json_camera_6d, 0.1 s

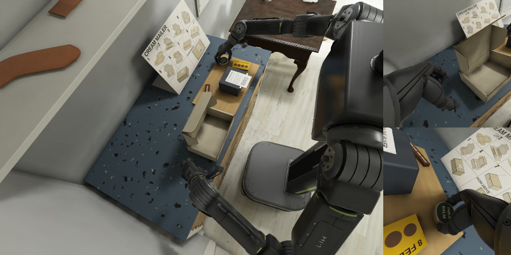R 191 -392 1166, 15 47 87, -98 21 5, 49, tips 13 15 104, 20 78 107, 5 76 105, -8 34 48, -18 34 44. L 23 150 764, 33 10 94, 80 49 -34, 56, tips 12 -6 105, 18 -74 105, 3 -74 105, -10 -74 102, -24 -76 91. Base. Camera 1759, -14 -40 -91
{"right": {"position": [0.191, -0.392, 1.166], "rotation": [0.161, 0.854, -0.494, -0.975, 0.214, 0.051], "gripper": 0.049, "thumb": [0.013, 0.015, 0.104], "index": [0.020, 0.078, 0.107], "middle": [0.005, 0.076, 0.105], "ring": [-0.008, 0.034, 0.048], "little": [-0.018, 0.034, 0.044]}, "left": {"position": [0.023, 0.150, 0.764], "rotation": [0.496, -0.865, -0.079, 0.803, 0.491, -0.337], "gripper": 0.056, "thumb": [0.012, -0.006, 0.105], "index": [0.018, -0.074, 0.105], "middle": [0.003, -0.074, 0.105], "ring": [-0.010, -0.074, 0.102], "little": [-0.024, -0.076, 0.091]}, "base": [0.000, 0.000, 0.000]}

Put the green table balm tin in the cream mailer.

{"right": {"position": [0.185, -0.407, 1.132], "rotation": [0.161, 0.854, -0.495, -0.976, 0.214, 0.052], "gripper": 0.035, "thumb": [0.013, 0.034, 0.100], "index": [0.020, 0.072, 0.108], "middle": [0.005, 0.060, 0.103], "ring": [-0.008, 0.034, 0.048], "little": [-0.018, 0.034, 0.044]}, "left": {"position": [0.023, 0.150, 0.764], "rotation": [0.496, -0.865, -0.079, 0.803, 0.491, -0.337], "gripper": 0.056, "thumb": [0.012, -0.005, 0.105], "index": [0.018, -0.074, 0.105], "middle": [0.003, -0.074, 0.105], "ring": [-0.010, -0.074, 0.102], "little": [-0.024, -0.076, 0.092]}, "base": [0.000, 0.000, 0.000]}
